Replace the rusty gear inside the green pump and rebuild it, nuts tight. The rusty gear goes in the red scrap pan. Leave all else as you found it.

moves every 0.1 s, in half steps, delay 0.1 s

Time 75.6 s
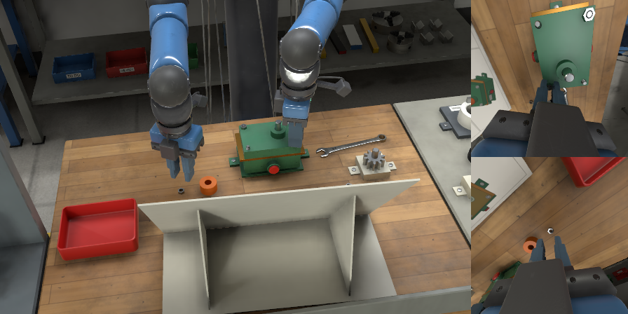C544 R464698441499600500415500553022e459638521 L525691453500600500502500600012e550642528

R512474513500596498500 L500498500500386500500
R512472513500598498500 L498498500500386500500
R512474515500598500500 L498498500500386500500
R514474514502596500500 L498498500500386500500
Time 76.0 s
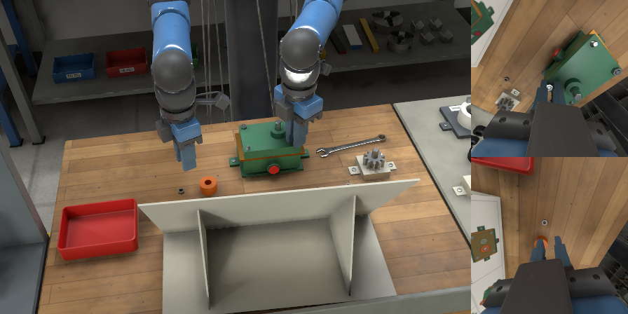C544 R467692444500600500474500597022e459640523 L525691453500600500425500566012e550642528

R512474513502592500500 L498498500500386500500
R509476511500584500500 L498498500498386500500
R507484509500564500500 L498498500498384500500
R505490505500540500500 L498498500500384502500
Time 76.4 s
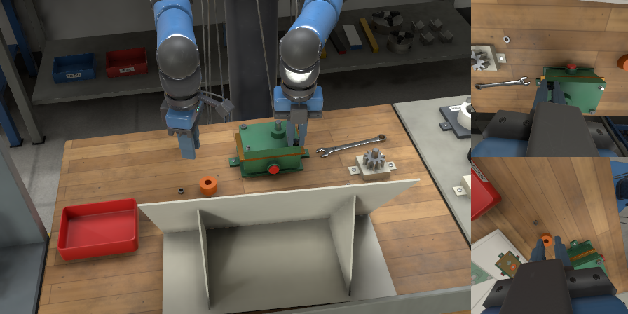C544 R469687446500600500534500594022e460640524 L525691453500600500401500485012e550642528

R502494504500518500500 L498498500500386502500
L498498500500386500500
L498498500500386500500
R498500500500500500500 L498498500498386500500
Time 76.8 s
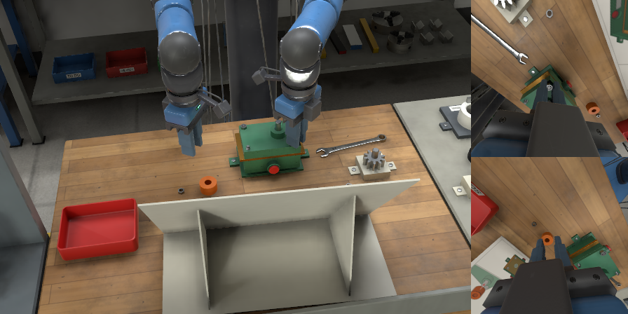C544 R470686446500600500542500591022e460641525 L525691453500600500449500414012e550642528

L498498500498386500500
L498498500500386500500
L498498500500386500500
L498498500500386500500
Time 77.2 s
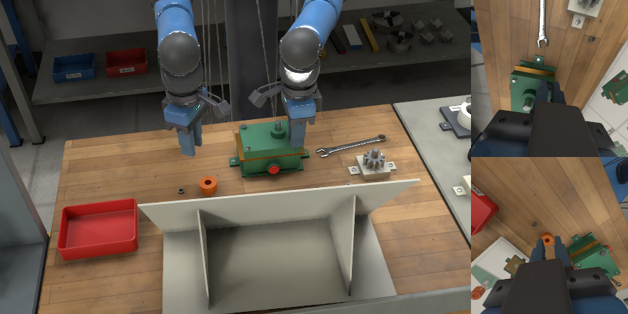C544 R470686446500600500542500591022e460641525 L525691453500600500533500405012e550642528

L498498500500386500500
L498498500498392500510
L498498500498434500508
L498498500500478500500
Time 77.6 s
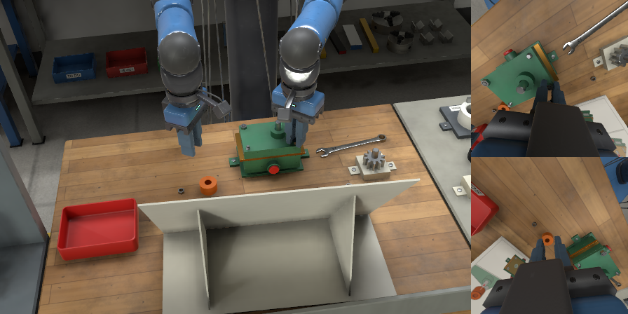C544 R470686446500600500542500591022e460641525 L525691453500600500587500450012e550642528

hold
hold
R500500500
L502500500500508500500
